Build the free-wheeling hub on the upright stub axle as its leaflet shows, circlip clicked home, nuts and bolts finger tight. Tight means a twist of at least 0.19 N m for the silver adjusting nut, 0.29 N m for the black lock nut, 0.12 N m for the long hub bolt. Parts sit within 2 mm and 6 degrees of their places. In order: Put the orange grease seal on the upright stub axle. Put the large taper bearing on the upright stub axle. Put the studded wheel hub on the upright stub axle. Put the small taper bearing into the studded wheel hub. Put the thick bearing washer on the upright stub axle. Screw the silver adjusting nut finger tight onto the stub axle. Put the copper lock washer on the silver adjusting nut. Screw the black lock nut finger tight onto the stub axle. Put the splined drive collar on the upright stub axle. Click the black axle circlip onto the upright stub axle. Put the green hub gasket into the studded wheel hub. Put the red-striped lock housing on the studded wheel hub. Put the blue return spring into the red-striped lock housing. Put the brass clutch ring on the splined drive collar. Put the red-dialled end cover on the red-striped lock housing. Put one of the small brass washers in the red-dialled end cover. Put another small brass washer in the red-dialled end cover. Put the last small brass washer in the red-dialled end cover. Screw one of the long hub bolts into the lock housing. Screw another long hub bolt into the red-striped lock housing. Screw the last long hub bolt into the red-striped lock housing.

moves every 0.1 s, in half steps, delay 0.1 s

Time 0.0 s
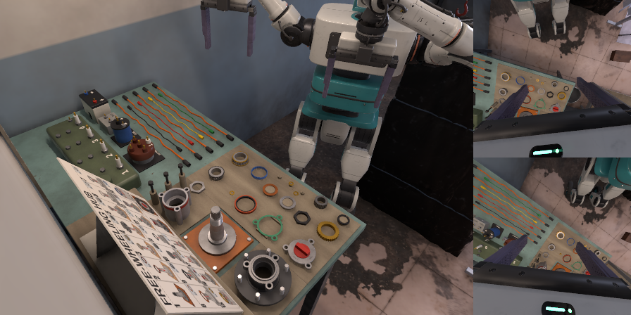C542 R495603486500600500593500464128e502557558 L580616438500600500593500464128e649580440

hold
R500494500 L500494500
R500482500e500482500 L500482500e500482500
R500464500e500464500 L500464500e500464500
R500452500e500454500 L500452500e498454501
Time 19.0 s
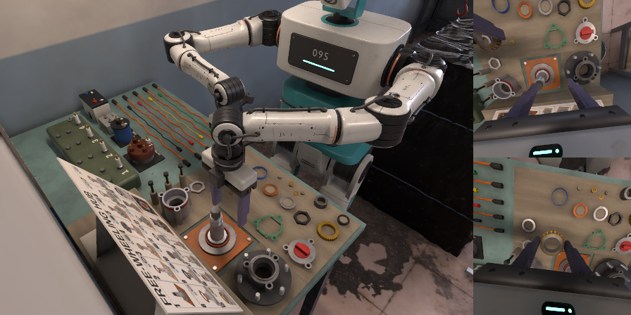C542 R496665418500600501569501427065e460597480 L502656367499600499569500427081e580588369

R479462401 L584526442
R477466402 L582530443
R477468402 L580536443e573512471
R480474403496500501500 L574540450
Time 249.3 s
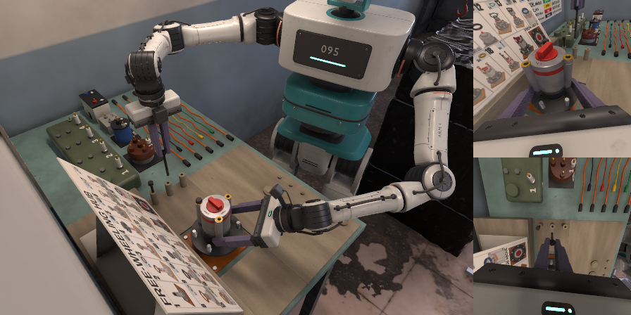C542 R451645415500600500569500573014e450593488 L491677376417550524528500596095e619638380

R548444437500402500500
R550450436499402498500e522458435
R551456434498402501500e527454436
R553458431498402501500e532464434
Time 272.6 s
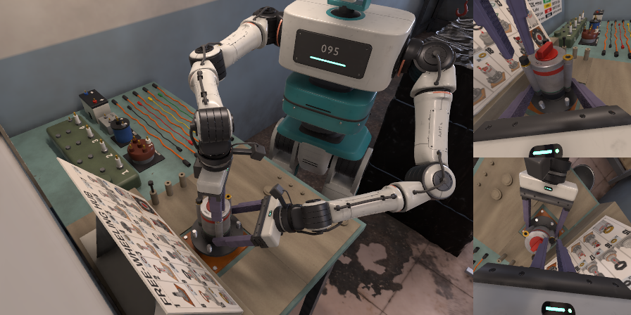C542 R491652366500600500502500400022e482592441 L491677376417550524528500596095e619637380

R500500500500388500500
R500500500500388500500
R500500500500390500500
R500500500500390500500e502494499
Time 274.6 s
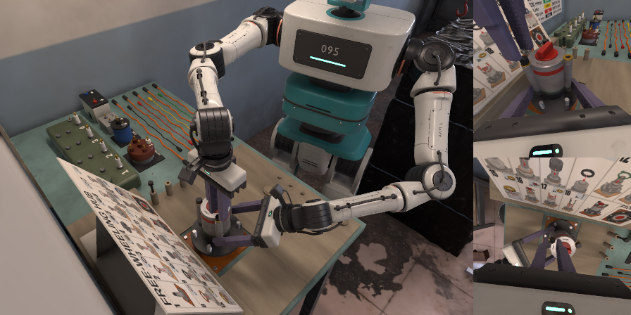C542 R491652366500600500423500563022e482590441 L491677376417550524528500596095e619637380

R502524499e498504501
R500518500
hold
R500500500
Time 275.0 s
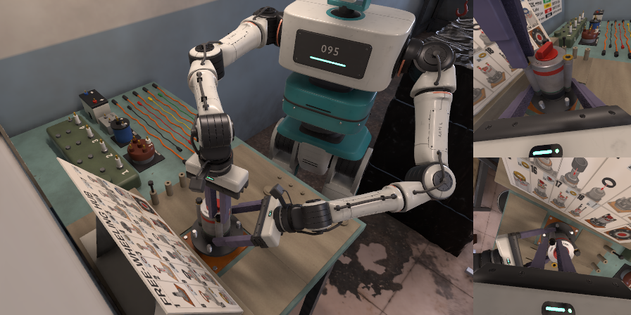C542 R491655366500600500413500550022e482591441 L491677376417550524528500596095e619637380

R500500500500500500485
hold
hold
hold
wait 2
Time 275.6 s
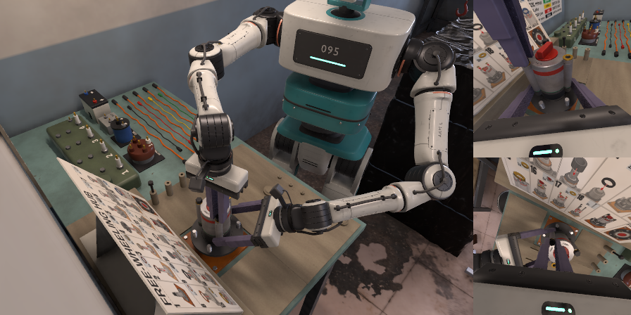C542 R490655366500600500413500550014e482591441 L491677376417550524528500596095e619637380

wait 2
R500500500500544500500
R500500500500590500500
R500500500500606500500
R500500500500606500500
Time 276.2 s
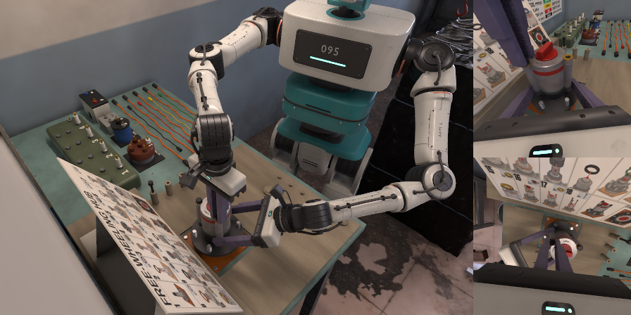C542 R491655366500600500442500581014e482592441 L491677376417550524528500596095e619637380

R500500500500606500500e500498500
R500500500500606500500
R500500500500608500500
R500500500500608500500
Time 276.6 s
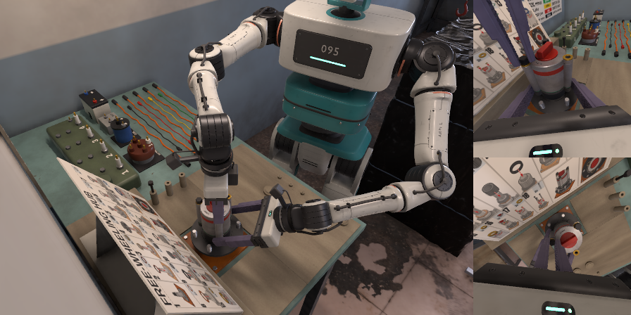C542 R491655366500600500518500598014e482592441 L491677376417550524528500596095e619637380

R500500500500606500500e499496503
R500500500500606500500
R501500502500606500500
R501500502500606500500
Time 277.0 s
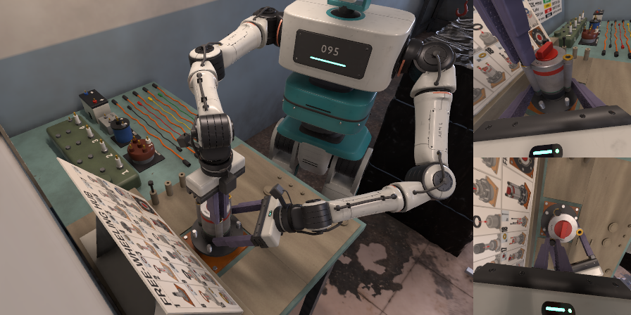C542 R490655366500600500583500555014e482592441 L491677376417550524528500596095e619638380

R501500502500608500500
R501500502500608500500
R501500502502606499500e504498499
R501500502502606499500
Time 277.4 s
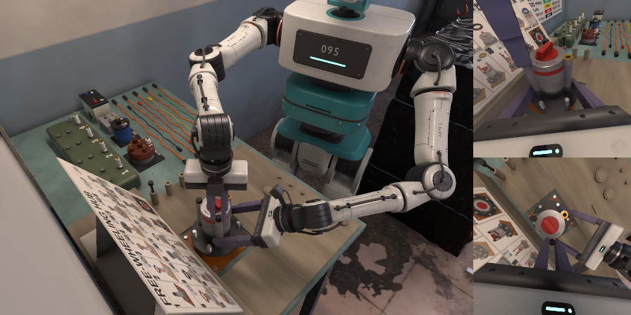C542 R490655366499600500598500478014e482593441 L491677376417550524528500596095e619638380

R503500501500606500500
R503500501500606500500
R503500501499606498500e498500501
R503500501499608498500
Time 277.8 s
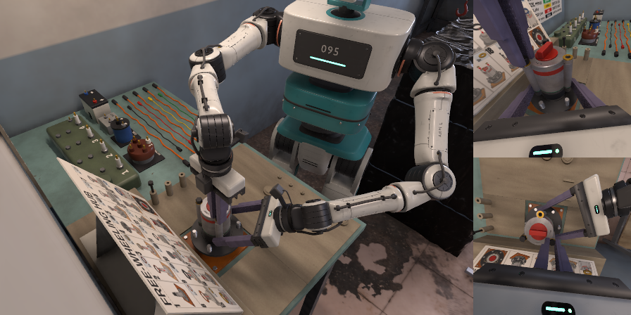C542 R490655366499600500552500415014e482594441 L491677376417550524528500596095e619637380

R503500501499608498500
R503500501500606500500
R503500501500606500500e502500499
R502500499499606498500
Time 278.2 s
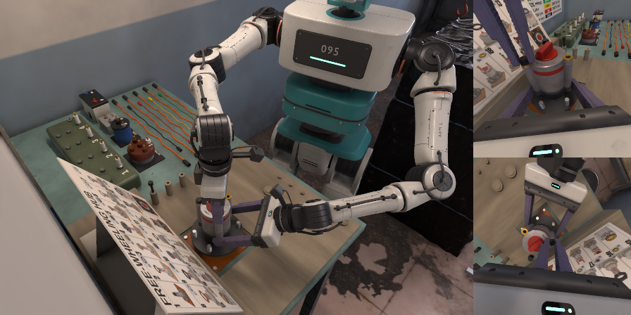C542 R490655366500600500474500403014e482594441 L491677376417550524528500596095e619637380

R502500499499606498500
R502500499500600500514
R502500499500562500508
R502500499500522500500
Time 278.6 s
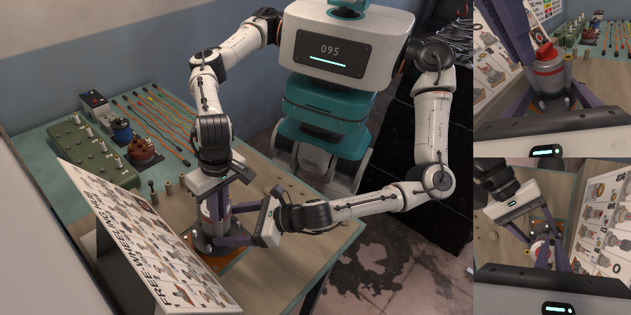C542 R490655366500600500416500446014e483595441 L491677376417550524528500596095e619638380

hold
hold
hold
R498498501
R500486500
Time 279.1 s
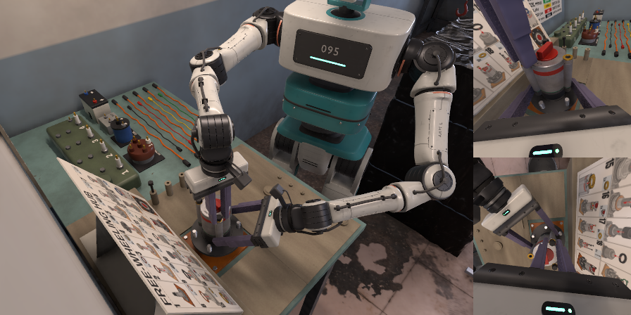C542 R491655366500600500414500450022e483595441 L491677376417550524528500596095e619637380

R500474500500492500500e498478501
R502480499500454500500
R500492500500412500500
R500500500500392500500
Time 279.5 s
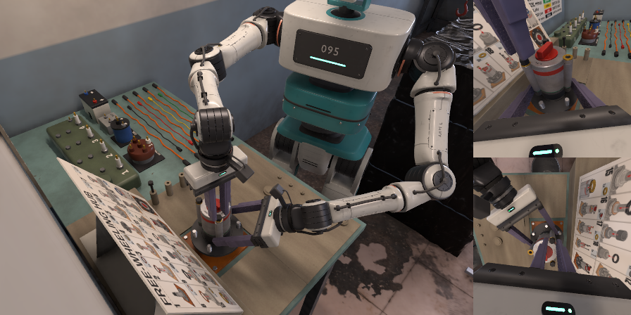C542 R491652366500600500428500431022e483593441 L491677376417550524528500596095e619638380

R500500500500390500500
R500500500500390500500
R500500500500390500500e500492500
R500500500500390500500
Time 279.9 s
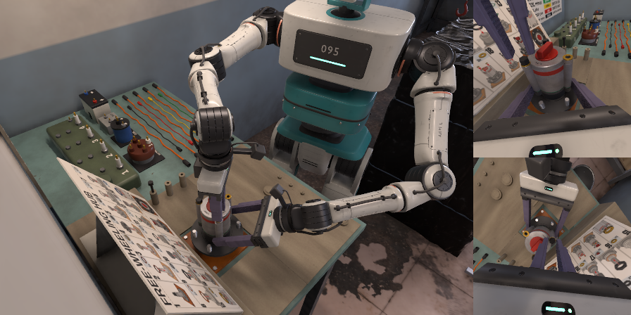C542 R491652366500600500503500400022e482592441 L491677376417550524528500596095e619637380

R500500500500390500500
R500500500500390500500
R500500500501388502500
R500500500501388502500e502492499
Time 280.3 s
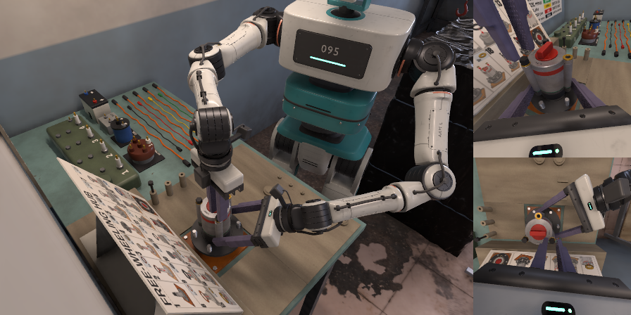C542 R490652366500600500576500435022e482592441 L491677376417550524528500596095e619637380

R502500499502390499500
R500500500500390500500
R502500499500390500500
R500500500500390500500
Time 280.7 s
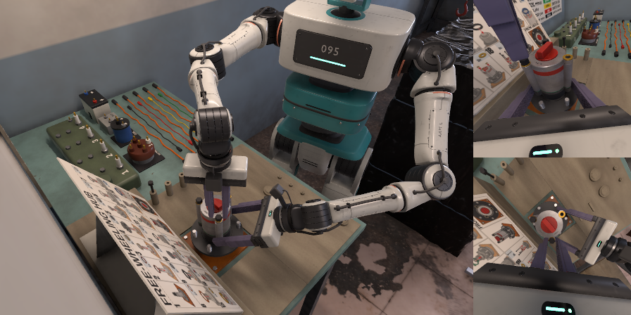C542 R491652366500600500599500513022e482591441 L491677376417550524528500596095e619637380

R500500500500390500500e498492501
R500500500500390500500
R499500498500390500500
R502500499500388500500
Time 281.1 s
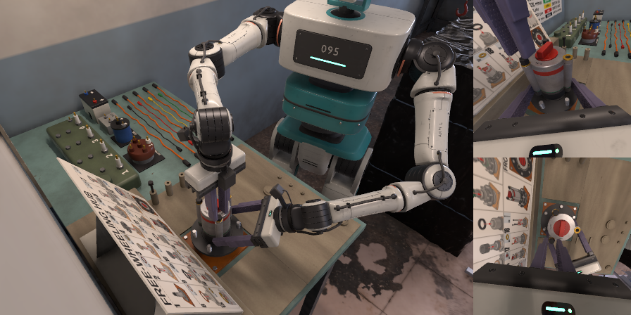C542 R491652366500600500558500582022e483590441 L491677376417550524528500596095e619638380

R500500500498388501500
R500500500498390501500e494494502
R500500500500390500500
R500498500500390500500
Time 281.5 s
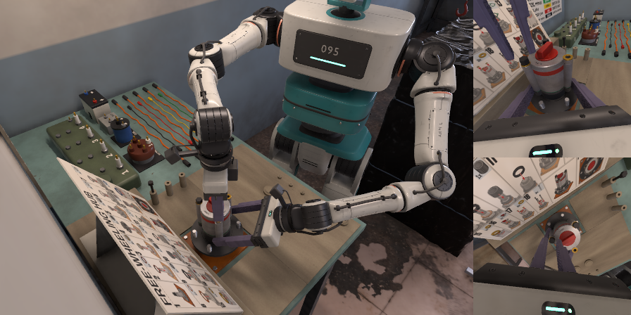C542 R491652366500600500478500598022e482590441 L491677376417550524528500596095e619637380

R500500500500394500500
R500500500500410500500
R500502500500432500500
R500514500500464500500
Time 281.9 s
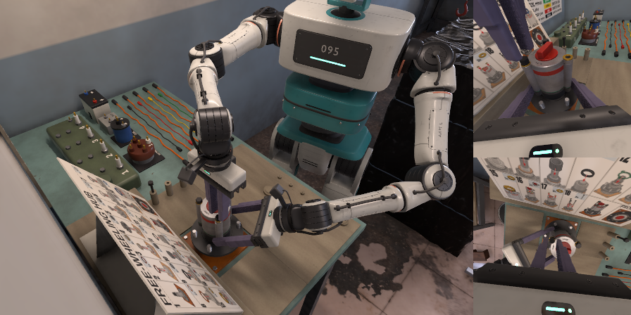C542 R491652366500600500419500558022e482590441 L491677376417550524528500596095e619637380

R500526500500488500500e498504501
R500520500e499504503
R499506498e500500500
Re501500502
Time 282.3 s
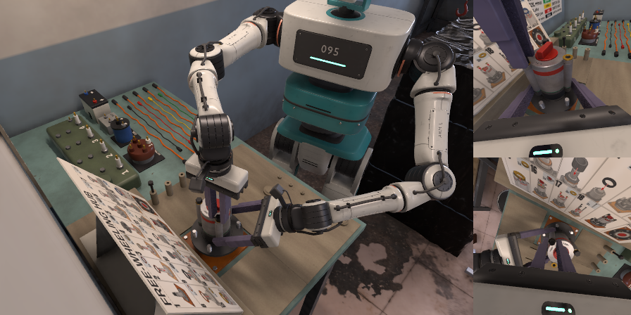C542 R491655366500600500413500549022e482591441 L491677376417550524528500596095e619638380

hold
hold
R500500500500500500485
hold
hold
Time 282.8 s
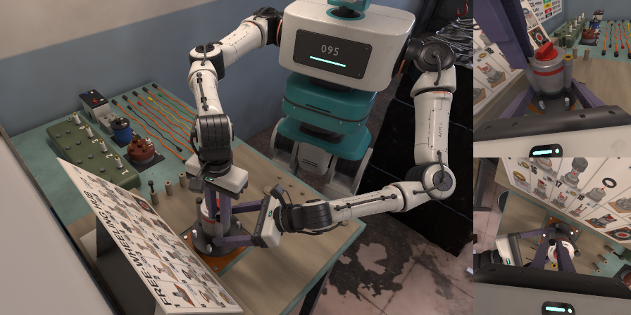C542 R491655366500600500413500549022e482591441 L491677376417550524528500596095e619637380

hold
hold
hold
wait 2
R500500500500546500500
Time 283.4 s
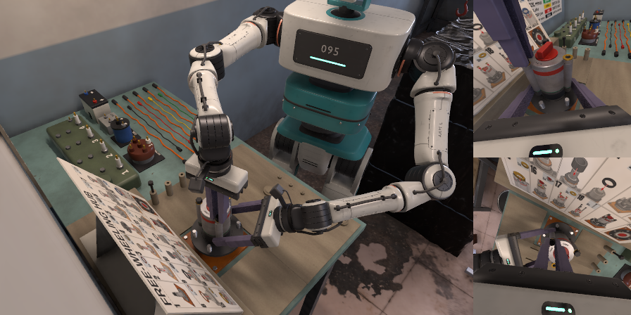C542 R490655366500600500413500549014e482591441 L491677376417550524528500596095e619637380

R500500500500592500500
R500500500500608500500
R500500500500610500500
R500500500500610500500e498496501
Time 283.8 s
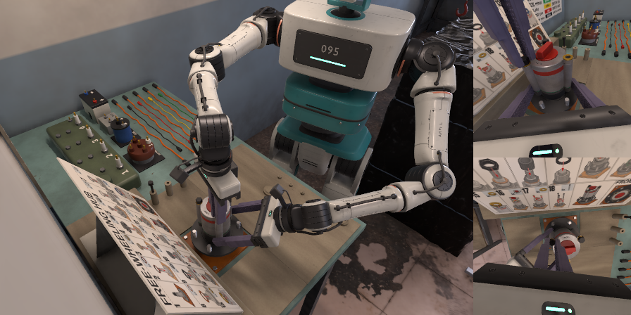C542 R490655366500600500470500595014e482593441 L491677376417550524528500596095e619637380

R500500500500610500500
R500500500500610500500
R500500500500610500500
R500500500500610500500
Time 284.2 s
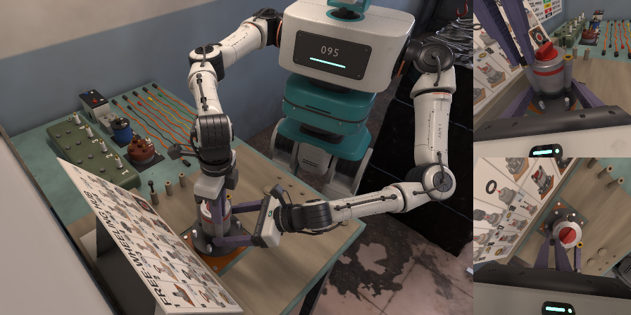C542 R490655366500600500550500586014e482593441 L491677376417550524528500596095e619638380

R500500500500610500500e500498500
R500500500500610500500
R501500502500608500500
R501500502500608500500
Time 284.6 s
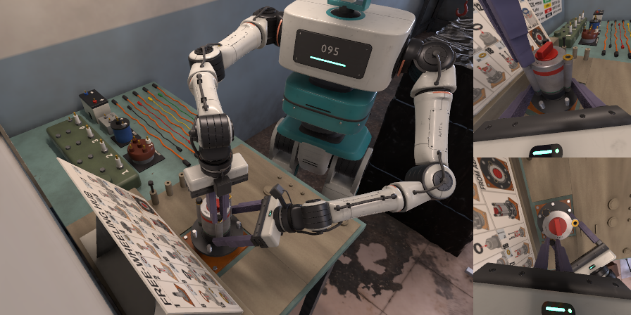C542 R490655366500600500598500522014e482593441 L491677376417550524528500596095e619637380

R501500502502610499500e502498499
R501500502502610499500
R503500501500610500500
R503500501500610500500
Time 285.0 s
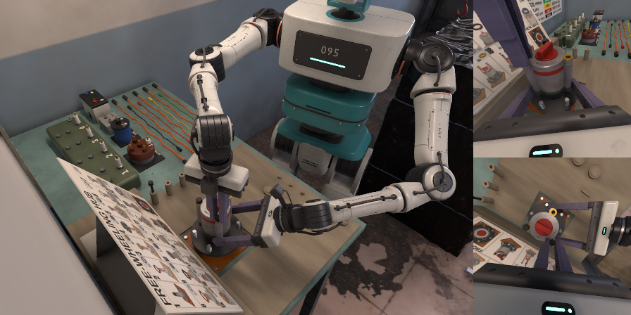C542 R490656366500600500582500443014e482594441 L491677376417550524528500596095e619638380

R503500501500604500500
R503500501499574498500
R503500501499542498500
R503500501502528499500
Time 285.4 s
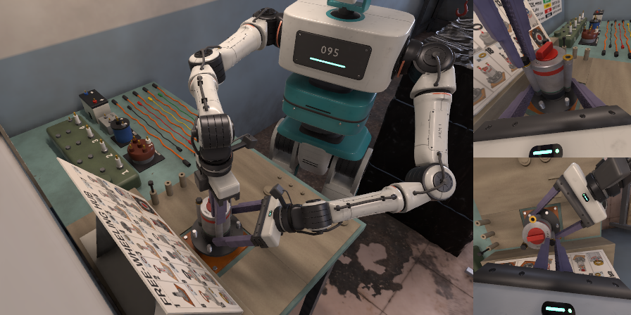C542 R490656366500600499539500408014e482595441 L491677376417550524528500596095e619638380

R502500499502526499500e506494498
R502500499500526500500
R501500502500526500500
R501500502499526498500
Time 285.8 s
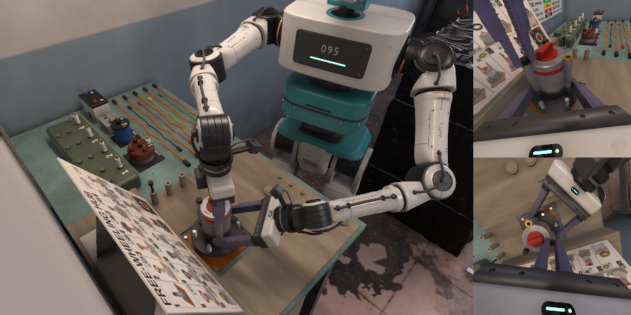C542 R490656366499600500521500402014e482594441 L491677376417550524528500596095e619637380

R502500499499526498500
R502500499500524500500
R502500499500524500500
R500500500500526500500
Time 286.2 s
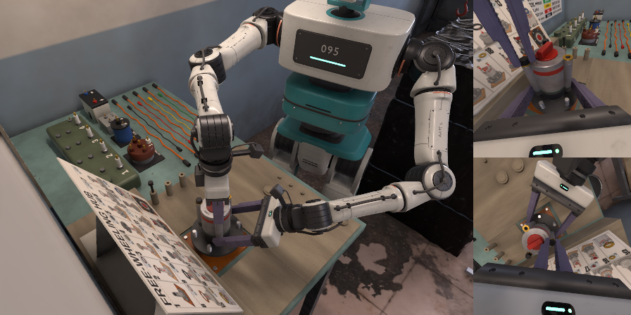C542 R490656366500600500503500400014e482595441 L491677376417550524528500596095e619637380

R500500500500526500500
R500500500500526500500
R500500500500528500500
R500500500500528500500
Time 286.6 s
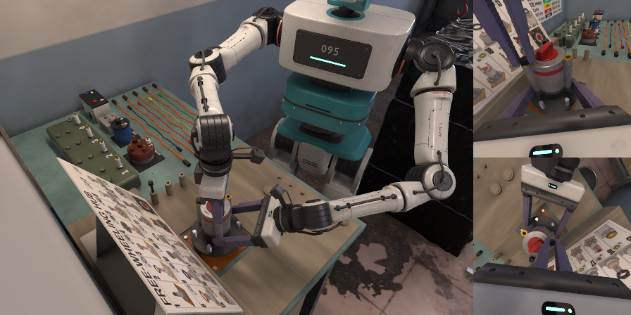C542 R490656366500600500484500401014e482595441 L491677376417550524528500596095e619637380

R500500500500524500500
R500500500500516500500
hold
hold
